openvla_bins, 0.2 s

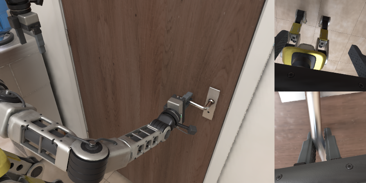R 199 23 863, 61 -50 61, 9 81 58, 16. L -383 -170 816, 0 78 62, 80 37 -47, 110. Camera 1578, 0 -78 -62

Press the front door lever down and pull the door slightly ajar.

129 136 134 110 141 110 0 128 128 128 128 128 128 255
